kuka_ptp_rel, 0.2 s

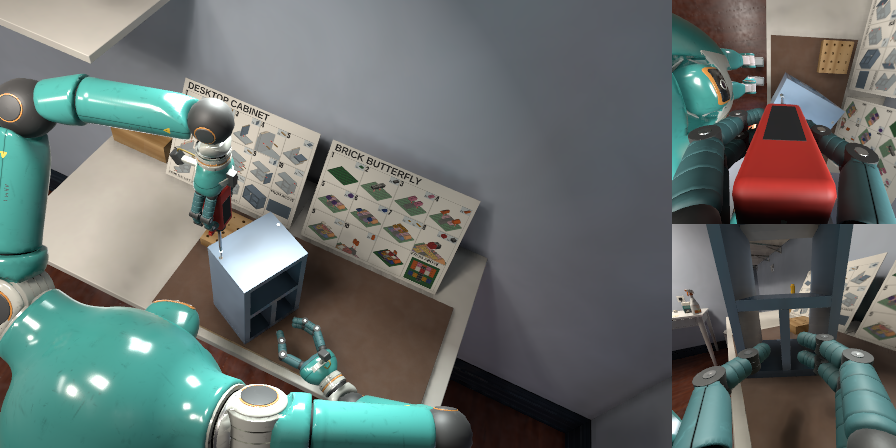R joints 63 84 -115 122 58 54 80, 323 -175 106, 45 89 -1, 89 -45 1, 30, tips 0 -24 145, 12 23 146, -12 23 146. L joints 148 48 -90 94 -42 93 75, 334 10 446, 0 1 -100, 100 -1 0, 35, tips 0 25 144, 12 -27 146, -12 -27 146. Torso joints 471. Base. Camera -184 -345 1284, 58 13 -80, 40 -91 13

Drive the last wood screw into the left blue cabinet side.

L: PTP_REL {A1 -0.40, A2 0.09, A3 -0.10, A4 0.95, A5 -0.35, A6 -0.82, A7 0.37}
L: GRIP(20.3)
